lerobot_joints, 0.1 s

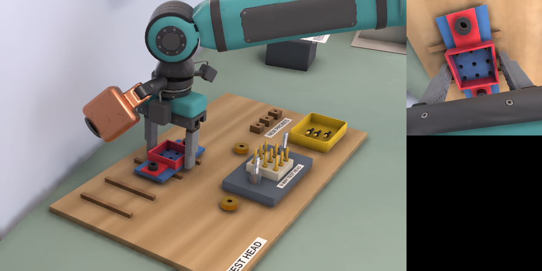R joints -29 18 84 0 77 -61, 741 382 35, 0 0 -100, -100 -1 0, 70. Camera 200 1178 575, 46 -76 -46, -84 -53 5
{"j1.pos": -29.4, "j2.pos": 18.5, "j3.pos": 84.3, "j4.pos": -0.2, "j5.pos": 77.0, "j6.pos": -61.2, "grip.pos": 63}

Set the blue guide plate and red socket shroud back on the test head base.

{"j1.pos": -29.4, "j2.pos": 18.5, "j3.pos": 84.6, "j4.pos": -0.2, "j5.pos": 76.6, "j6.pos": -61.2, "grip.pos": 63}
